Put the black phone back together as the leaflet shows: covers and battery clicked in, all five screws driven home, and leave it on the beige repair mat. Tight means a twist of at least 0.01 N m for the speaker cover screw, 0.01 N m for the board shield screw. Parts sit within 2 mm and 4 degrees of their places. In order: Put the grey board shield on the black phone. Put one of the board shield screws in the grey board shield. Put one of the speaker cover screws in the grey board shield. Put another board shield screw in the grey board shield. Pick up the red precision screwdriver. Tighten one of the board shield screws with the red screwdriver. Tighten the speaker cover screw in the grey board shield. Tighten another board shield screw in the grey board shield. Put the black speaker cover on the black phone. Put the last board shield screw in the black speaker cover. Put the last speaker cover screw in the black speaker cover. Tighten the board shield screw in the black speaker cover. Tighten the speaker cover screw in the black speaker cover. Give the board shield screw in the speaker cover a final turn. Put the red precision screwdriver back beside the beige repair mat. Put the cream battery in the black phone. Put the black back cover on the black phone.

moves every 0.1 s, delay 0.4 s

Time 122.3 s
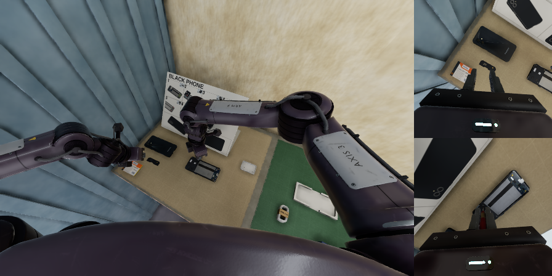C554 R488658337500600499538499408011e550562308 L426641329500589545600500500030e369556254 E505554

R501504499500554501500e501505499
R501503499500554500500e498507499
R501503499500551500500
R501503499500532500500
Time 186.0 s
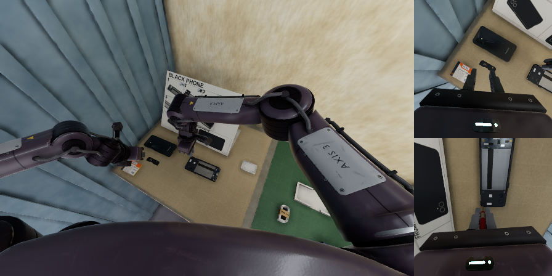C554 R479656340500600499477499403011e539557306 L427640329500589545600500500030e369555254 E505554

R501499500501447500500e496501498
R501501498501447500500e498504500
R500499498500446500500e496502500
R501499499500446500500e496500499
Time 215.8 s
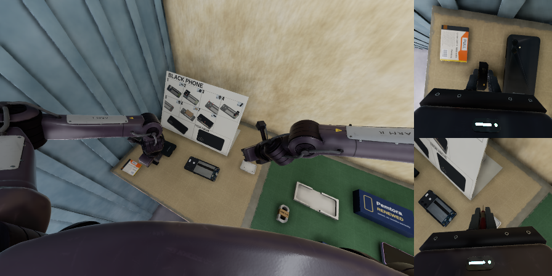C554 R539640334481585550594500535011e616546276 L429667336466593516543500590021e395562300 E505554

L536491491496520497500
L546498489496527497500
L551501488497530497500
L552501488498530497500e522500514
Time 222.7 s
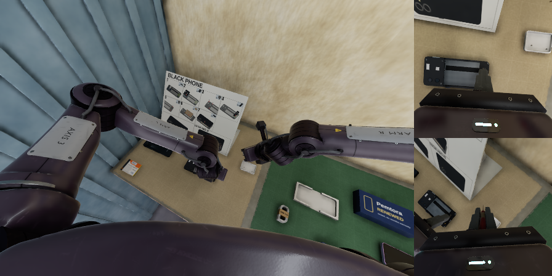C554 R539640334481585550594500535011e616546276 L507663321515593534591500460000e432562316 E505554

hold
hold
hold
hold
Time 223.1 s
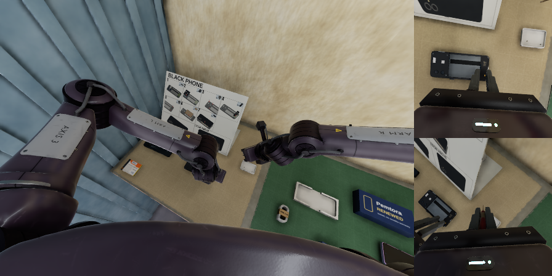C554 R539640334481585550594500535011e616546276 L505658317515593534591500460014e431561316 E505554

hold
L499500499 B500500495
B500500481
B500500464
B500500451
B500500447
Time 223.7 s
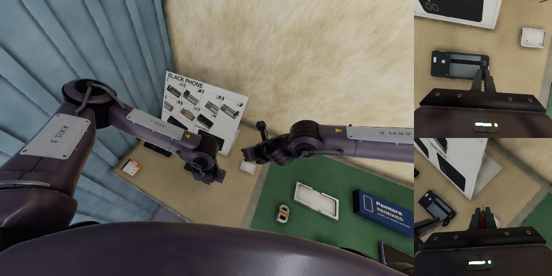C554 R539640334481585550594500535011e616546276 L505658317515593534591500460006e431560316 E505554

B500500452
B500500464
R498499499500500499500 B500500482
hold
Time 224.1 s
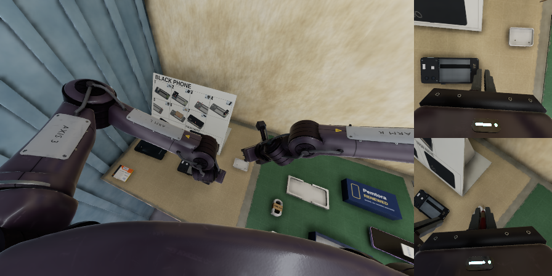C554 R539640334481585550594500535011e618546273 L505658316515593534591500460006e434560317 E505554

R497499500
hold
hold
hold
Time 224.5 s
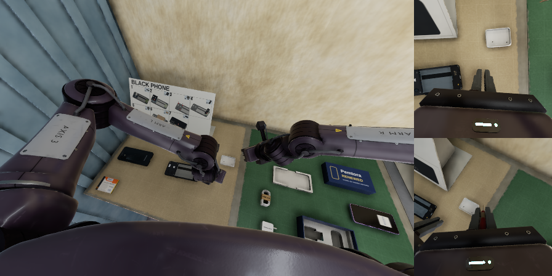C554 R539640334481585550594500535011e615546277 L505658317515593534591500460006e430561317 E505554

hold
hold
hold
R518499498500506500500 L510503515492511507500
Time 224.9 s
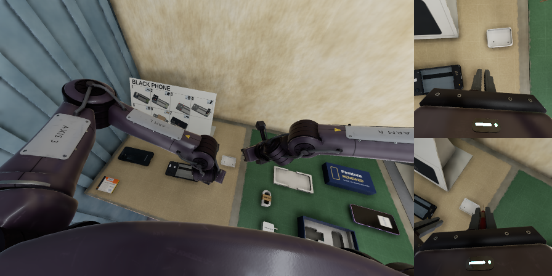C554 R539640334482585550594500535011e616546276 L505658317515593534591500460006e432560316 E505554

R536499497500511500500e518509473 L521505529485521514500
R537500498500511500500e516511473 L524503530484521513500
R528501498500508500500 L520502523486518510500
R515499498500505500500 L513501517489514506500
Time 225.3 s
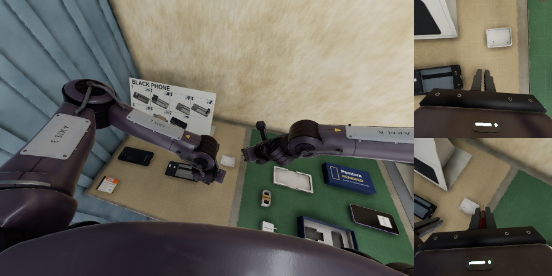C554 R539640334482585550594500535011e616546277 L505658317515593534591500460006e431561316 E505554

R505498498 L507500512492510504500
R500498499500501499500 L503500507495506502500
L501500504498503501500
hold
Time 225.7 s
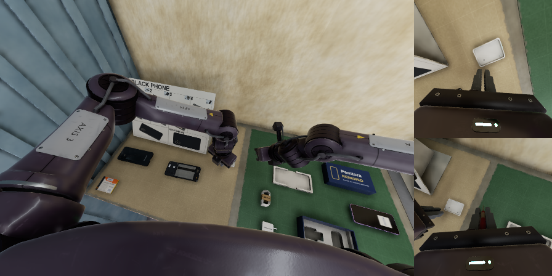C554 R554640334489585552598501519011e622550265 L514660330503600507573503432006e444558317 E505554

L500499499500501500500
hold
hold
hold
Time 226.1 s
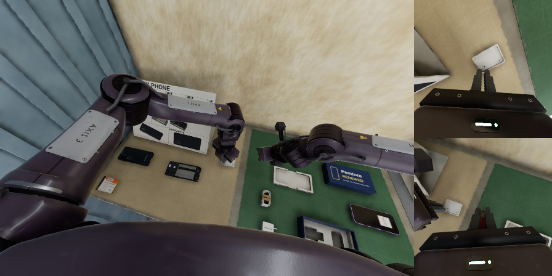C554 R555640334491585552598500518011e623550264 L517661333500600500567500426006e452558317 E505554

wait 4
L502503501500499500500
L505506503
L506507504
L506508504
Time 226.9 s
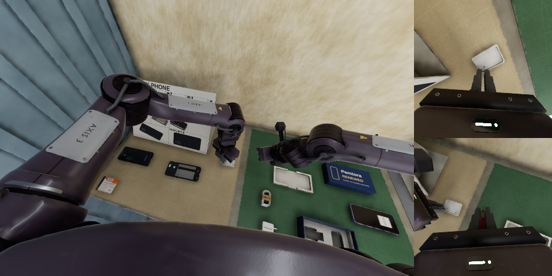C554 R555640334491585552598500518011e623550264 L517661333500600500566500425006e452558317 E505554

L503507501
L500505500
L499503500500500500500
L499503499
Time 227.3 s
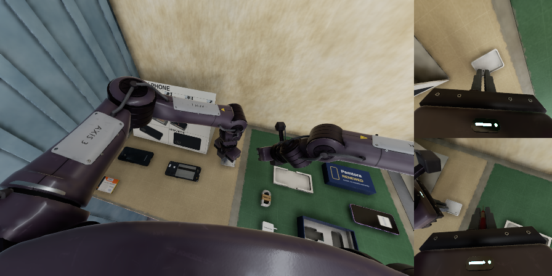C554 R555640334491585552598500518011e623550264 L519663335500600500567500426006e455559316 E505554

L499503499
hold
L499500499
hold
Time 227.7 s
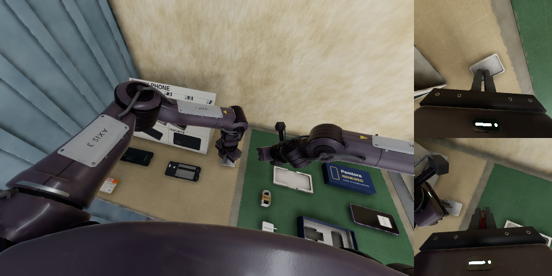C554 R555640334491585552598500518011e623550264 L520666335500600500567500426006e458561315 E505554

hold
L499499499
L499497499
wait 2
L498499499500500500497
hold
